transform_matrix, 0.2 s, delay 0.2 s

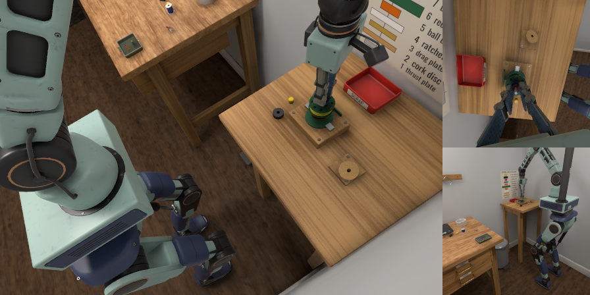R 551 -85 948, 0 0 -100, -93 -37 1, 17. Base. Camera 243 -357 1479, 8 48 -87, 85 -50 -19
matrix: 0.372 -0.928 -0.004 0.551 -0.928 -0.372 -0.004 -0.085 0.002 0.005 -1.000 0.948; gripper: 0.017
base: 0.000 0.000 0.000

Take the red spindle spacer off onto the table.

matrix: 0.372 -0.928 -0.003 0.543 -0.928 -0.372 -0.005 -0.085 0.003 0.004 -1.000 0.994; gripper: 0.014
